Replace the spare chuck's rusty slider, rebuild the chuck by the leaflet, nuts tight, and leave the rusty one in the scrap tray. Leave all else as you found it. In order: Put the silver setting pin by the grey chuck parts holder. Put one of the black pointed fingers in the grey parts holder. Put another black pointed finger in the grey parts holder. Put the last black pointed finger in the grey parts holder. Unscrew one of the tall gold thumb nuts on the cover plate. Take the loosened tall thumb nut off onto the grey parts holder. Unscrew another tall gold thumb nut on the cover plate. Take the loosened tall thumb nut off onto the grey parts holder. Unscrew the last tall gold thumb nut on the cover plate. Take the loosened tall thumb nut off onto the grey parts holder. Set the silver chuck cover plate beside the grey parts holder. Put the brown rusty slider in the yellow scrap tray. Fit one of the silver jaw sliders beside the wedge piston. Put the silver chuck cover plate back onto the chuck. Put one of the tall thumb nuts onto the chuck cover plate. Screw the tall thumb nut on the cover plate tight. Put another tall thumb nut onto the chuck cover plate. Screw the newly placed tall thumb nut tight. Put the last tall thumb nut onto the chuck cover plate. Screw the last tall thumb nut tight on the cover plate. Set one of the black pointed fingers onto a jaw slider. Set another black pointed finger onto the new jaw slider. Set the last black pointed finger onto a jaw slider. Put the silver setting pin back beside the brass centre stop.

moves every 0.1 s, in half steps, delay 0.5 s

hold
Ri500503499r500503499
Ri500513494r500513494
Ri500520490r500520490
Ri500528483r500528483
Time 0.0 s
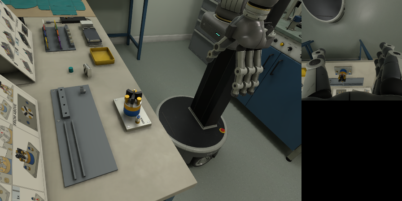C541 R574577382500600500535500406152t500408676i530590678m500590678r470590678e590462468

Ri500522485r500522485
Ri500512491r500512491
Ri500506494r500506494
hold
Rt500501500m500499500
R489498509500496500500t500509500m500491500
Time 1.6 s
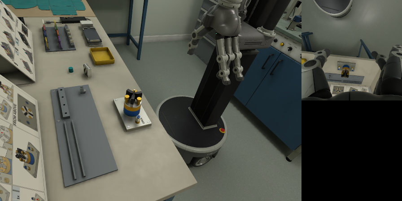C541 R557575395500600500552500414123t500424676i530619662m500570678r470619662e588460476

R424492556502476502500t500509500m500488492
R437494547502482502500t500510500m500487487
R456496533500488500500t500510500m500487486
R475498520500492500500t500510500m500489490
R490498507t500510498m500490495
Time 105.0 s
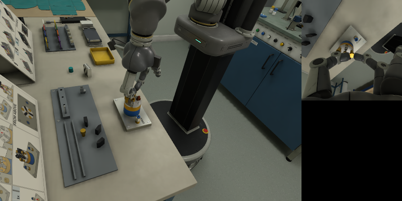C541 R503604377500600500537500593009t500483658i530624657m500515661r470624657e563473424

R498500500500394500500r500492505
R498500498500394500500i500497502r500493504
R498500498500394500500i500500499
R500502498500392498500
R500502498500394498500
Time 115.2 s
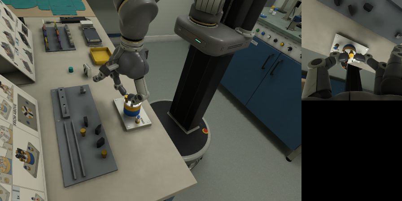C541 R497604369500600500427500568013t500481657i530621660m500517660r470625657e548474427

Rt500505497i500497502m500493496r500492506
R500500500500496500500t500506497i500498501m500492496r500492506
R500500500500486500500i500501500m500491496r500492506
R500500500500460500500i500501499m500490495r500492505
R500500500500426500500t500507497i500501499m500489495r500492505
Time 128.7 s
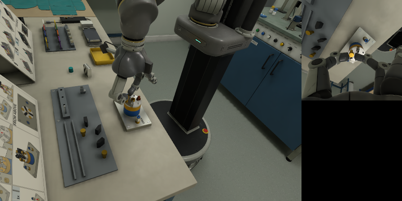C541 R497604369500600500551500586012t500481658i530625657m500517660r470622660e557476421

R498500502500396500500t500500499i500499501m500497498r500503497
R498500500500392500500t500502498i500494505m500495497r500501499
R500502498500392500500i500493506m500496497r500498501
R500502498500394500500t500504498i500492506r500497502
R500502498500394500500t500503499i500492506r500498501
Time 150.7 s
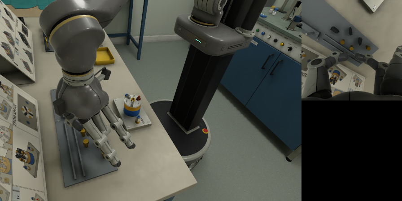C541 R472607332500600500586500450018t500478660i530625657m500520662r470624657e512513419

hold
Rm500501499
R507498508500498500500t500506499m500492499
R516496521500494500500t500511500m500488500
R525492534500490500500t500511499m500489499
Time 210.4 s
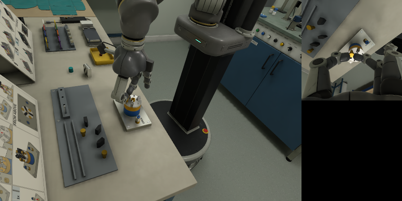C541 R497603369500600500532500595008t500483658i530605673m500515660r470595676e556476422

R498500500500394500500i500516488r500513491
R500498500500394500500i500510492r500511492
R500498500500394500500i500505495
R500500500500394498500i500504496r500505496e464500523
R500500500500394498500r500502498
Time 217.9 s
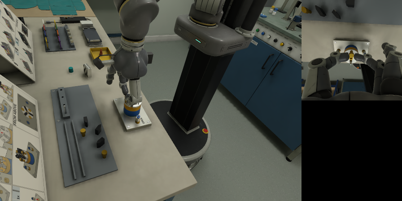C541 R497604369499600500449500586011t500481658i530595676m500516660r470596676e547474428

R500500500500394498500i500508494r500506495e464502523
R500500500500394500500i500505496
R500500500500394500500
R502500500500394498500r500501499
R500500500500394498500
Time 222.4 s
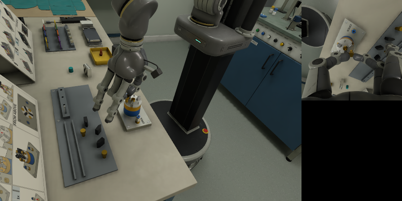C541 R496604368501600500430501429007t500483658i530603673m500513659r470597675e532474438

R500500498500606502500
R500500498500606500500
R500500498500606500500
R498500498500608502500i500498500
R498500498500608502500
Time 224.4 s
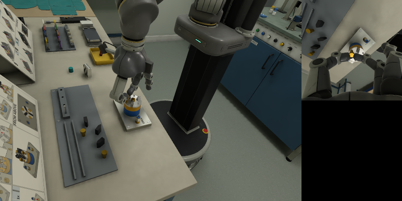C541 R497604368500600500543500590008t500483658i530595676m500514660r470594676e554475423

R498500502500392500500i500520489r500517491
R500498498500394500500r500517490
R500498500500394500500i500515490r500516489
R500500500500394498500i500512491r500513490
R500500500500394498500i500509493r500510492
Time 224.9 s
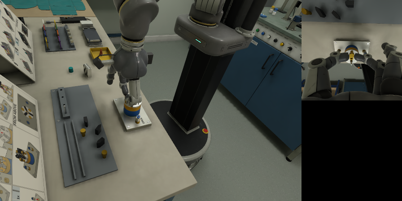C541 R497604368500600500451500587012t500481658i530596675m500517660r470595676e547474428

R500500498500394500500
R500500500500394500500i500502498
R500500500500394498500e466506523
R500500500500394498500
R500500500500394500500i500503497
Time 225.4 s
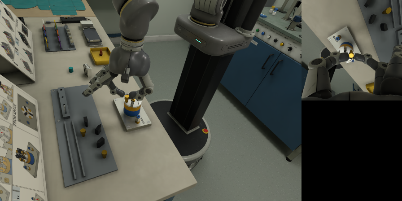C541 R497604368500600500400500502013t500481658i530621660m500517660r470621660e539473433

R502500500500394500500
R502500500500394500500
R500500500500394500500
R502500502500394500500
R502500502500394500500
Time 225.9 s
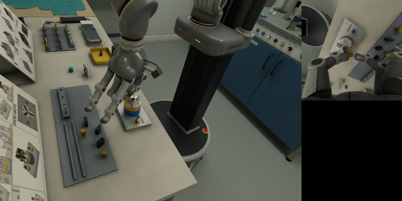C541 R496604368500600500448500415013t500481658i530622660m500517660r470624657e531475438

R500500500500394500500
R500500500500394500500
R500500500500396500500
R500500502500398500500
R500500502500400500500
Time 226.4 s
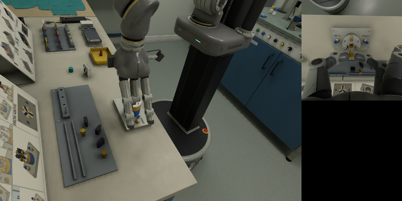C541 R497604368500600500548500412013t500481658i530622659m500517660r470624657e524476443

R500500500500400500500
R500502500500400500500e469518516
R498500500500410500500e458526523
R498500502500446500500
hold
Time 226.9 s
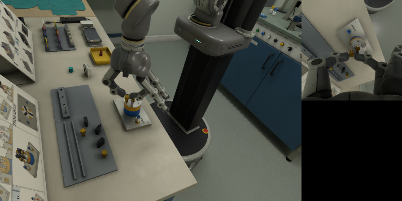C541 R497604368500600500600500494013t500481658i530622659m500517660r470624657e517479448

hold
hold
R500500500500510500500t500505500i500502498m500495500
R500500500500524500500
R500500498500556500500m500495500e523486486
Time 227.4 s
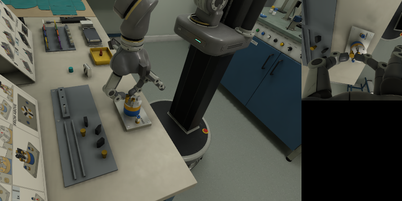C541 R497604369500600500578500563013t500481658i530622659m500517660r470624657e509484452

R500500498500586500500t500499500m500499499
R500500498500600500500t500501498i500502498m500495497r500498502
R500502500500602500500t500502498i500499501m500495497r500493506
R498500500500602500500i500497502
R500500500500602500500t500503498i500496503m500495498r500492506
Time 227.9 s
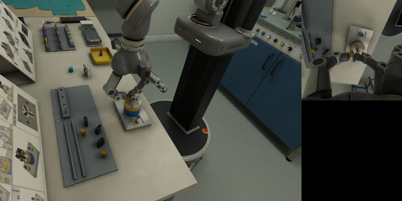C541 R497604368500600500586500550008t500483658i530621660m500515661r470624657e510483452

R500500500500602500500t500504498i500495504m500494497r500492506
R500500500500604500500i500492506r500492506
R500500500500606500500t500505498i500492506m500493497r500492505
R500500500500606500500r500492505
R500500500500608500500i500495503r500493504
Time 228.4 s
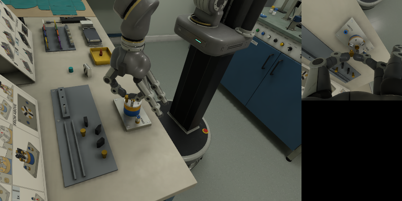C541 R497604368500600500590500457007t500483658i530618663m500514660r470618662e518479447

R500500500500608500500t500505497r500492505
R500500500500606500500i500497502r500493504
R500500498500606500500i500496502
R500500498500606500500
R502500498500606500500
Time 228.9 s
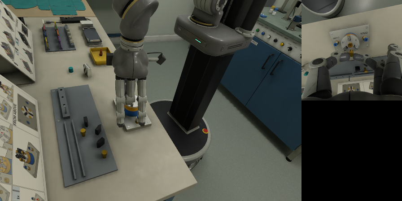C541 R497604368500600500510500400007t500483658i530609669m500513660r470606670e525476442

R502500498500606502500i500496502r500498501
R502500498500606502500
R500500498500606500500i500496502
R500500496500606500500
R500500496500606502500i500497501r500499500
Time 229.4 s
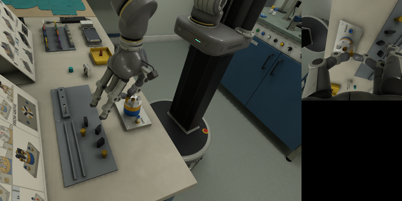C541 R496604369501600500419501442007t500483658i530603673m500513660r470599675e532474438

R500500496500606502500
R500500496500606500500i500497501r500499500
R498500496500606500500i500497501r500498501
R498500496500606502500e525504482
R498500498500606502500
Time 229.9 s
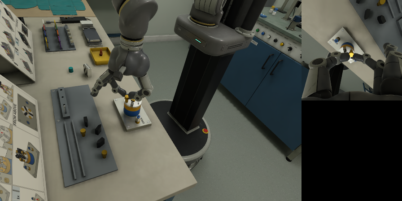C541 R497604369500600500409500540007t500483658i530599675m500513660r470597676e540473433

R498500498500606500500
R498500498500606500500
R498500498500574500500
R498500500500528500500
R498500500502504500500
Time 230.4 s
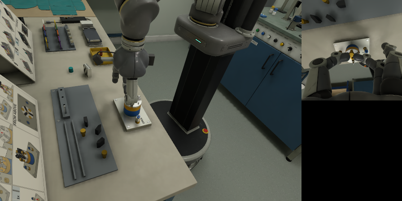C541 R497604369500600500488500599007t500483658i530594676m500514660r470595676e548474427

hold
hold
R498500500500490500500m500493497
R496500500500474500500t500502499m500497499
R496500500500440500500t500499500m500501500
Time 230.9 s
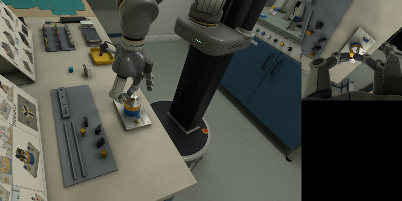C541 R497604368500600500551500586007t500483658i530594676m500514660r470595677e554475423

R496500500498408500500t500498500m500502500
R496500500498394500500t500497500m500503500
R498502500500392500500m500502500
R500500500500392500500i500514493r500514493
R500500500500394500500i500517491r500520488
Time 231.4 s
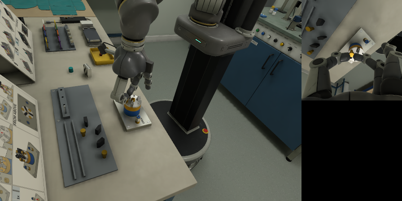C541 R497604368500600501538500593007t500484658i530594676m500514660r470595677e554475423

R500500502500394500500i500517490r500521487
R500500500500392498500i500516489r500517488
R500498498500394498500i500514490r500511491
R500500500500394500500i500511492r500507494
R500500500500394500500
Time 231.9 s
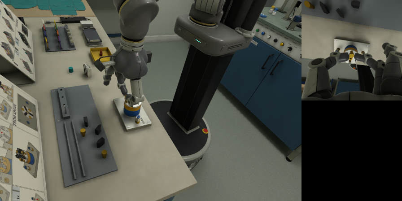C541 R496604368499600500441500581012t500481658i530601673m500517660r470601674e546474429

R500500500500394500500i500502498
R500500500500394500500r500501499e465504521
R502500500500394500500
R500500500500394498500i500503497
R500500500500394498500
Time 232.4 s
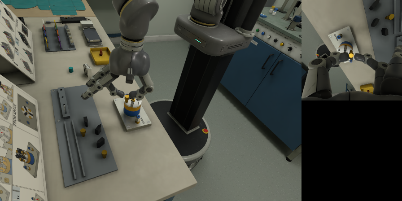C541 R497604368500600500401500489013t500481657i530624658m500517660r470623658e538473434

R500500500500394500500
R502500500500394500500
R502500500500394500500i500504496
R500500500500394500500
R500500502500394500500
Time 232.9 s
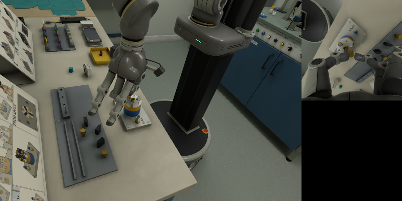C541 R497604368500600500459500409013t500481658i530622659m500517660r470624657e530475439

R500500502500394500500
R500500500500396500500
R500500500500398500500
R500500500500400500500
R500500502500398500500
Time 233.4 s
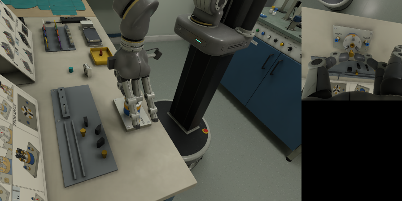C541 R497604368500600500558500419013t500481658i530622659m500517660r470625657e523477444

R500500502500398500500
R500500502500400500500e464524523
R500500500500432500500e463526521
R498500500500474500500
hold
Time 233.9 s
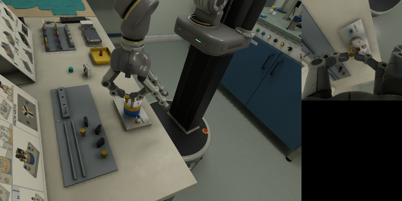C541 R497604368500600500600500506013t500481658i530622659m500517660r470625657e516480448

hold
Rt500501501i500503498m500498500
R498500500500500500500t500505501m500495500
R500500500t500505500m500495500
Rt500505500m500498500
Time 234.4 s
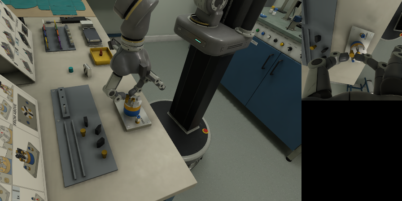C541 R497604368500600500578500563013t500481658i530622659m500517660r470625657e509484453

Rt500500499m500499499
Rt500502498i500498502m500494497r500497502
Ri500494505r500494505
R500500500500506500500t500503498i500493506r500494505
R500500500500516500500i500493506m500494497r500495504
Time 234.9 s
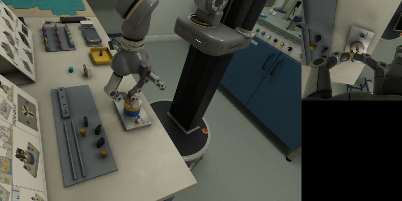C541 R497604368500600500578500563007t500484659i530624657m500514661r470625657e509484452

R500500500500546500500t500504498i500493505m500493497r500494505e517488489
R500500498500580500500t500504497i500494504m500492496r500493505e533478480
R500500498500598500500t500505497i500495503m500491496r500493505
R500500498500602500500i500494504m500490495r500493504
R500500498500600500500t500506497i500494504r500494504
R500500498500600500500t500507496i500494504m500489494r500494504
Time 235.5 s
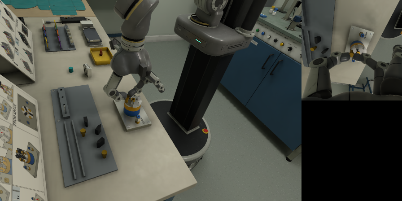C541 R497604368500600500582500558007t500484658i530618662m500514660r470618662e509484452

R500500498500602500500i500495503r500495503
R500500498500604500500i500495503m500488494r500495503
R500500498500606500500t500508495i500495503m500487493r500495503
R498500498500606500500i500495503r500495503
R498500498500608500500t500509494i500495502m500486492r500495502
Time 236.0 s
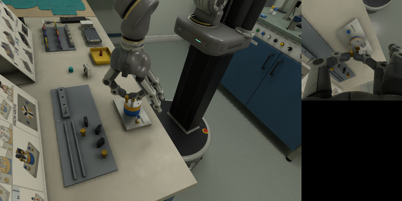C541 R497604368500600500596500472007t500484658i530609669m500514660r470609669e517479447

R498500498500608500500
R498500498500606500500t500510494i500496502r500496502
R498500498500606500500
R498500500500606500500
R500500500500606502500i500498501r500498501
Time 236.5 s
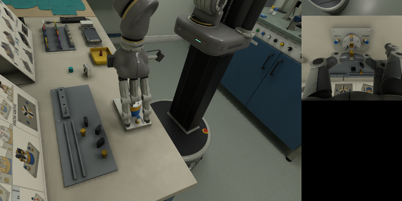C541 R497604368500600500527500404007t500483658i530602673m500513660r470601673e524476443

R500500498500606502500
R500500498500606500500
R500500498500606500500
R500500498500606500500e523500486
R500500498500606500500
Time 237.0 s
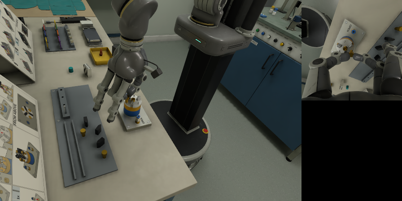C541 R497604368501600500430500429007t500483658i530597676m500513660r470596676e532474438

R500500498500608500500
R500500498502608502500
R500500498502606500500
R500500498500606500500
R500500498500606500500
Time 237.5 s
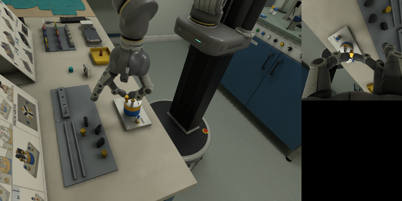C541 R497604369500600499403500524007t500483658i530595676m500513660r470595676e539473433

R500500498500606500500
R500500498502608500500
R500500498502588500500
R502500498500542500500
R502500498500510502500
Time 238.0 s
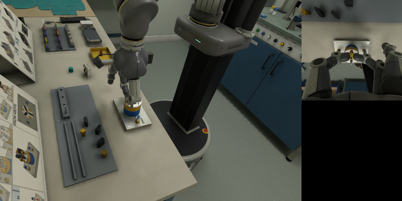C541 R497604369500600500472500596007t500484658i530595676m500514660r470595676e548474428

hold
hold
Rt500505497m500491495
Rt500501500m500499500
Rt500499500m500501500
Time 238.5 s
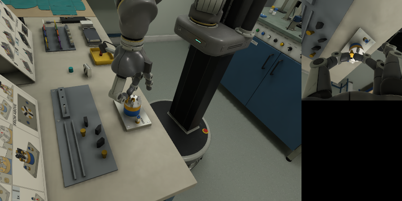C541 R497604369500600500551500586007t500484658i530595676m500514661r470595676e554475423

Rt500497500m500503500
R500502500t500495500m500504500
Ri500502499r500502499
Ri500515492m500502500r500515492
Ri500517491m500501499r500519489
Ri500520487m500500499r500522486
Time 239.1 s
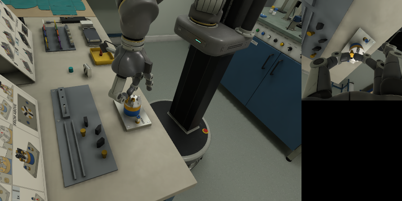C541 R497603368499600500551500586007t500484658i530595676m500515661r470595676e555475423

Ri500514490r500516489
R500494500500498500500i500511492r500511492
R500480498500492500500i500507494r500505495
R500472494500478500500i500504496
R497480486500456500500i500503497r500502498e483494513
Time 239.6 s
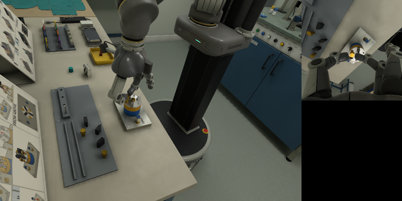C541 R497604368499600500551500586015t500480658i530607670m500518661r470607670e555476423

R495492480500438498500i500505496
R492496477500424498500
R494500476500418500500i500503497
R496502474500416500500
R494504474500416500500
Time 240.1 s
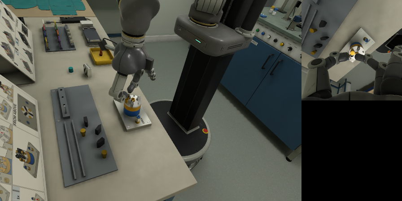C541 R497600368499600500543500590015t500480658i530621660m500518660r470623658e555474424

R492504475500416500500
R494506474498418500500
R494508474498418500500
R494508474500416500500
R494508474500416500500
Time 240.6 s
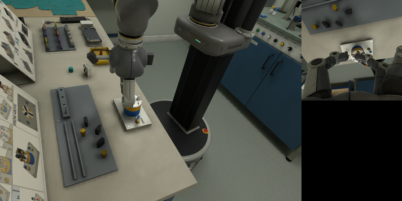C541 R495599361500600500473500596015t500479658i530625657m500518660r470624657e547476425

R494508474498418500500
R494508476500418498500
R494508474500416498500
R492510475498416500500
R494510474498418500500
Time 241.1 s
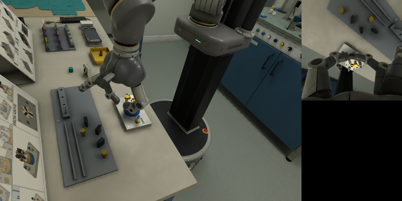C541 R493601354500600500411500545015t500479658i530625657m500518660r470624657e540480424

R494510474500418500500
R492510475500416500500
R494512474500416500500
R494512474498418500500
R494510474498418500500
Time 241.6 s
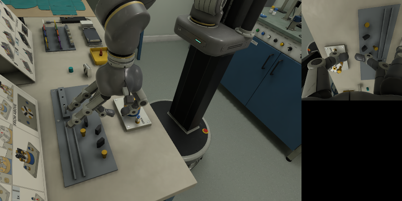C541 R491603347500600500406500466015t500479658i530625657m500518660r470624657e532486423

R492512475500416500500
R492512475500416500500
R494512474500416500500
R494512474500418500500
R494512474498418500500
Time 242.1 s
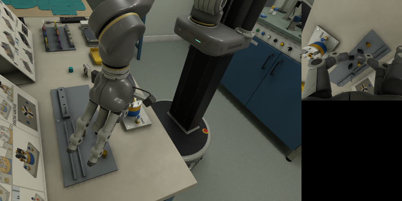C541 R490606339501600500460500408015t500479658i530625657m500518660r470624657e525494421

R494514474498416502500
R494514476500418502500
R494512474500420500500
R494512478500432500500
R497510486498452500500
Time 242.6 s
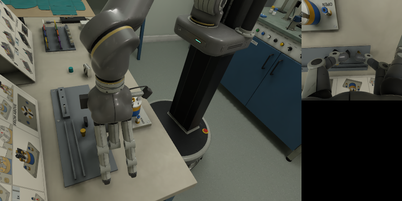C541 R488610332501600501540500408015t500479658i530625657m500518660r470624657e520504417

R499506492498472500500
hold
hold
hold
hold
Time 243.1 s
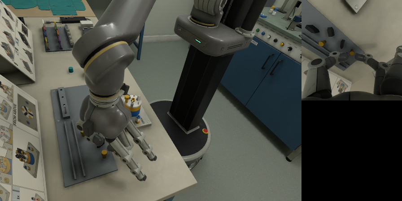C541 R486613325500600501592500461015t500479658i530625657m500518660r470624657e518514413

hold
R500512500
R500522500e492514499
R500520500
R498510500
R500502502
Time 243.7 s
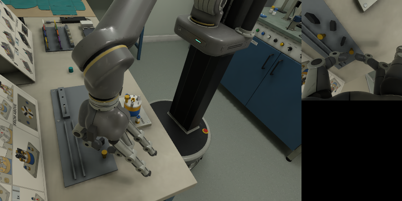C541 R486614324500600500596500473015t500479658i530625657m500518660r470624657e518515413

hold
hold
hold
hold
R500500500t500505500m500495500
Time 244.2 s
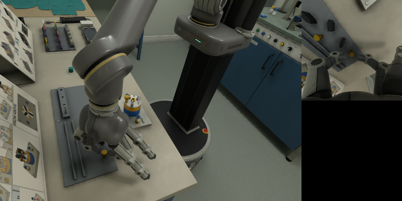C541 R486618324500600500596500473015t500479658i530625657m500518660r470624657e517517413

hold
Rt500505500m500495500
Rt500504500m500495500
Rt500499499m500498499
Rt500501498i500497502m500496497r500498502
Rt500502497i500493506m500495496r500493506
Rt500504498i500493506m500495498r500493506
